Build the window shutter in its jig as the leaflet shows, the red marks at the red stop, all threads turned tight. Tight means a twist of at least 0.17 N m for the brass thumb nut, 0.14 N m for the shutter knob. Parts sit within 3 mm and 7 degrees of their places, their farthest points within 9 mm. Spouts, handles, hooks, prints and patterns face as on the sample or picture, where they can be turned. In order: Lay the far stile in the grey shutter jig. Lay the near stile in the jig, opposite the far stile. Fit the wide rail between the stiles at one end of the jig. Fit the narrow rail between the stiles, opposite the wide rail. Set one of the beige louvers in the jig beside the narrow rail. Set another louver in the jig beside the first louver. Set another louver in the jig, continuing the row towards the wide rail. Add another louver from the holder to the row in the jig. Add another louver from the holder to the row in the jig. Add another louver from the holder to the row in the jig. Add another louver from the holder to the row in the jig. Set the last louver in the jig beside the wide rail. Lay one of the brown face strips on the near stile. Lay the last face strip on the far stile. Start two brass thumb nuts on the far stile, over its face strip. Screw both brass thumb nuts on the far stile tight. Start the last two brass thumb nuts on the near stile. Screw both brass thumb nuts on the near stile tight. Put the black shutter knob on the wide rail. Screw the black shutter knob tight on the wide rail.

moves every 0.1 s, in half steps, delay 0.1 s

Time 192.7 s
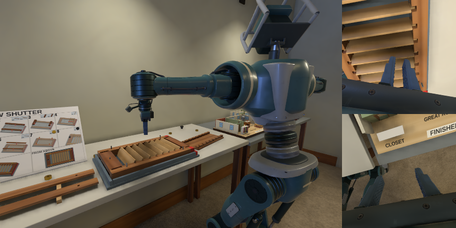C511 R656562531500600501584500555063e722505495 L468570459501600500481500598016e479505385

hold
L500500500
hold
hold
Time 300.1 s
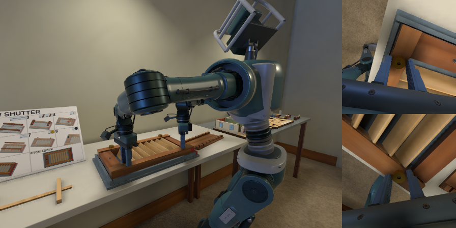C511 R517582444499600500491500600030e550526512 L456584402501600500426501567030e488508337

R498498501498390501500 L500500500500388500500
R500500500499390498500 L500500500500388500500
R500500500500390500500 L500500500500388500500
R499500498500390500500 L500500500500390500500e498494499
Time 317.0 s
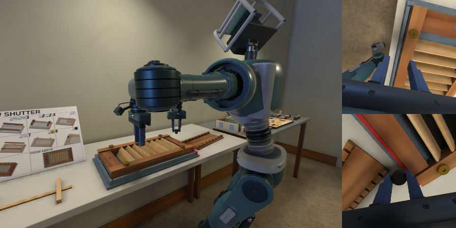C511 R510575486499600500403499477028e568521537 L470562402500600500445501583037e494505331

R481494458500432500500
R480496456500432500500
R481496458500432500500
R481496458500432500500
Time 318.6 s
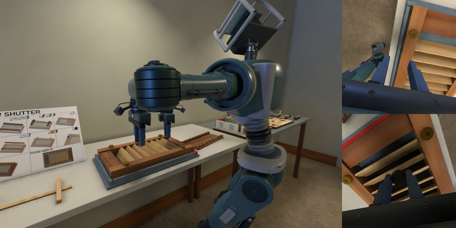C511 R497572455500600500535500406028e547514512 L470562402500600500445501583037e494505331

hold
hold
hold
B500502500
B501505499
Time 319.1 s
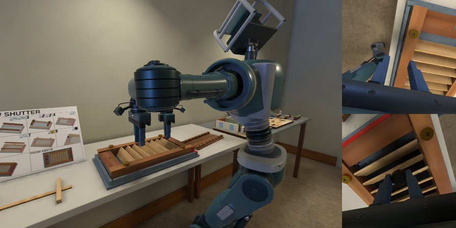C511 R497572455500600500535500406028e547514512 L470562402500600500445501583037e494505330

B502510497
B503513496
B504517496
B504520496
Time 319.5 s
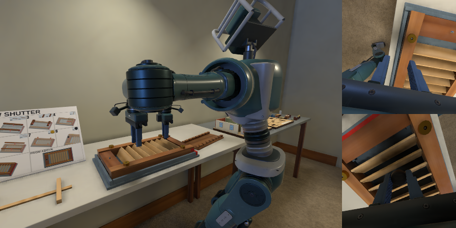C511 R494572453500600500534500406028e545514510 L467562400500600500446500584037e491505329

B505524494
B506527493
B506529493
B507532492
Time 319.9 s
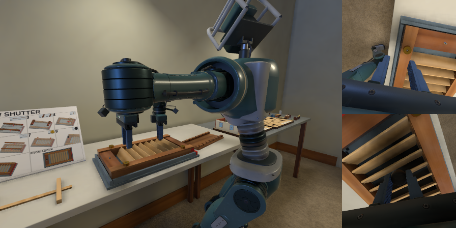C511 R486572448500600500533500406028e539514504 L458562395500600500447501585037e482505324

B507534491
B508536491
B508537491
B508538491
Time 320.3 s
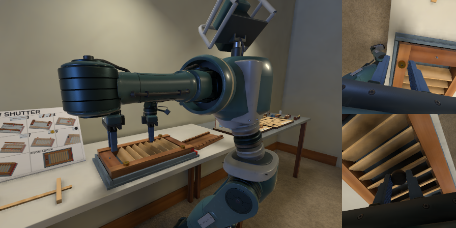C511 R475572441500600500530500405028e530514496 L446562389500600500449500586037e468505318

B508539490
B508540490
B509540490
B509540490
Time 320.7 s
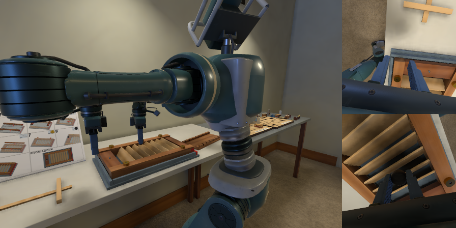C511 R461572432500600500527500404028e516514484 L430562381500600500452500588037e448505308

B508538491
B508537491
B508535491
B507534491
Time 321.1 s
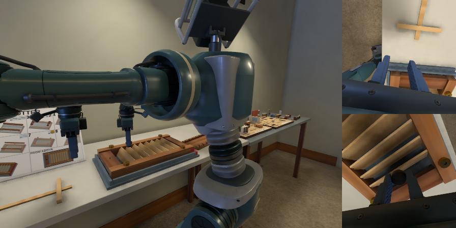C511 R451572426500600500525500403028e508514478 L419562376500600500454500589037e436505303

B506532492
B506529493
B506526494
B505523494
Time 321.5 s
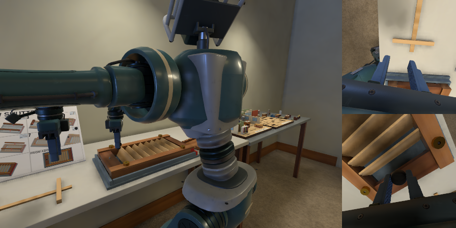C511 R440572420500600500523500403028e498514471 L407562371500600500456500590037e423505298

B504520495
B503517496
B503513497
B502509498
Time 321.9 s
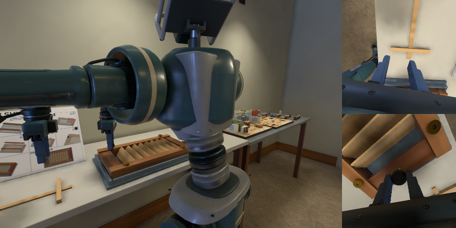C511 R434572417500600500521500402028e491514466 L400562368500600500458500591037e413505294

B501505499
hold
hold
hold
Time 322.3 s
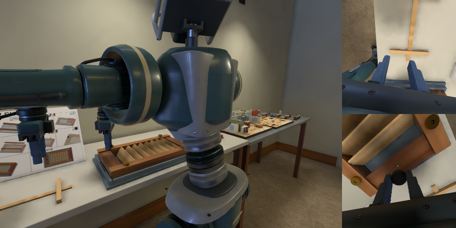C511 R433572416500600500521500402028e490514465 L399562368500600500458500591037e411505294

hold
hold
R500486500
R500474500500498500500
R501468502
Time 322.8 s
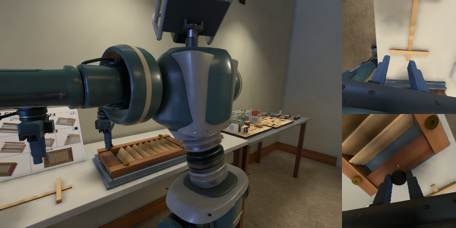C511 R433570416500600500521500402028e490514465 L399562368500600500458501591037e412505294

R500476500500496500500
R500496500
R500518500
R500530500
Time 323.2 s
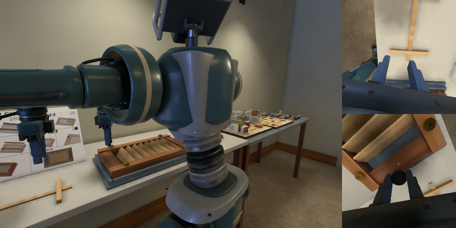C511 R433568416500600500523500403028e490511465 L399562368500600500458500591037e411505294

R500528500
R500516500
hold
hold
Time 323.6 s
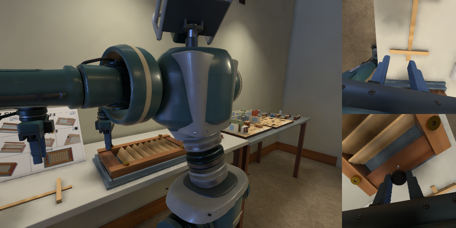C511 R433572416500600500523500403028e490514465 L399562368500600500458500591037e411505294

R498510501
R498520501
R498530501
R498532501
R498530501
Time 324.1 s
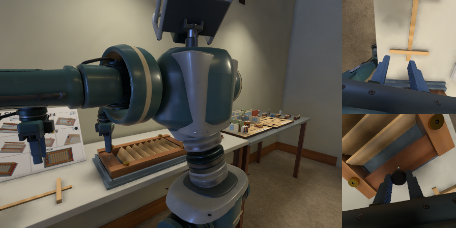C511 R432576417500600500523500403028e490516465 L399562368500600500458500591037e411505294

R501524502
R500516500
R500514500
hold
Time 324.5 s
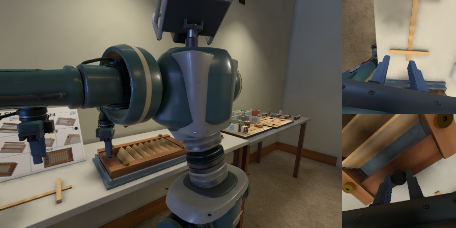C511 R432581417500600500523500403028e491518464 L399562368500600500458500591037e411505294

R500504500
hold
hold
R500502500500542500500
R500502500500586500500
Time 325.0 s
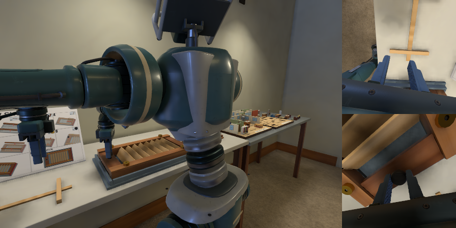C511 R432582417500600500523500403028e491519464 L399562368500600500458500591037e411505294

R500502500500608500500
R500502500500610500500
R500502500500610500500e504516499
R500502500500610500500
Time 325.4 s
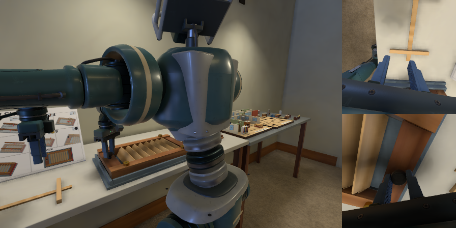C511 R432582417499600500457499410028e491520464 L399562368500600500458500591037e411505294

R499502498500608500500
R499502498500610500500
R499504498500610500500
R499504498500610500500e503520495
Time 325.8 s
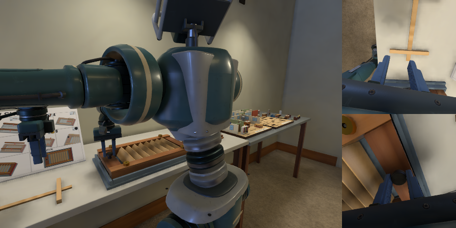C511 R432582417499600500406499467028e491523464 L399562368500600500458500591037e411505294

R499504498500610500500
R499504498500610500500
R499504498500610500500
R499504498500608500500e504524493
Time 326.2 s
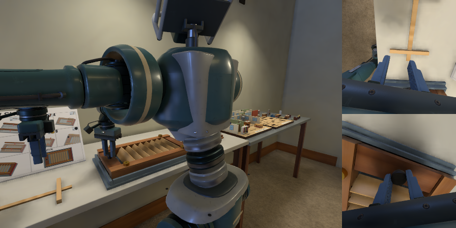C511 R432582417500600500410499544028e492526463 L399562368500600500458500591037e411505294

R499504498500608500500
R499504498500610500500
R499504498500608500500
R499504498500610500500
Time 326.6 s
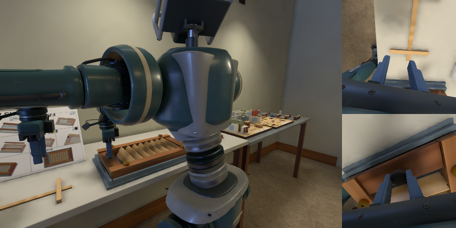C511 R432582417500600500466500594028e493530462 L399562368500600500458500591037e411505294

R499506498500610500500e507528489
R500506500500610500500
R500506500500612500500
R500506500500608500500
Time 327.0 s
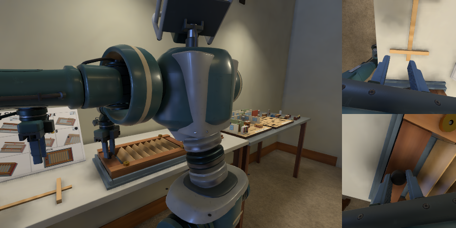C511 R432582417499600500543500590028e494535460 L399562368500600500458500591037e411505294

R500506500500608500500e502512493
R500506500500610500500
R500506500502610499500e500498500
R500506500502608499500
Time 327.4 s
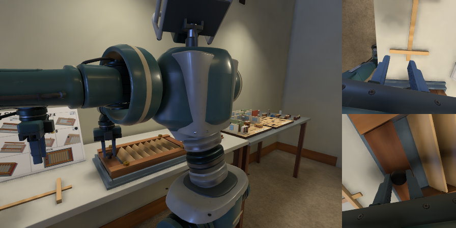C511 R432582417499600500594501533028e495538458 L399562368500600500458500591037e411505294

R502506499500610500500
R502506501500602500500
R502506501499566498500
hold
